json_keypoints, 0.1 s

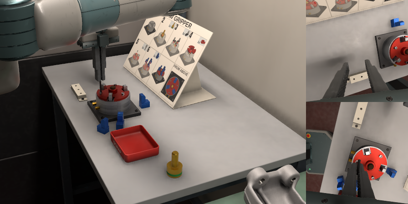R 475 157 139, 0 0 -100, 100 -7 0, 4. L 578 335 144, -4 -20 -98, -27 -94 20, 42. Base. Camera -148 -961 735, 53 70 -48, 80 -60 1
{"right": {"points": [475.6, 157.3, 258.8, 463.0, 158.0, 138.8, 487.3, 156.3, 138.7]}, "left": {"points": [583.4, 358.6, 261.3, 570.0, 305.2, 150.3, 586.7, 363.9, 137.5]}, "base": [0.0, 0.0, 0.000]}

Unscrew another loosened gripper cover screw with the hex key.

{"right": {"points": [476.4, 157.3, 264.7, 466.2, 159.7, 144.8, 485.4, 154.3, 144.7]}, "left": {"points": [583.6, 358.6, 261.3, 570.2, 305.2, 150.2, 586.8, 363.9, 137.5]}, "base": [0.1, 0.0, 0.000]}
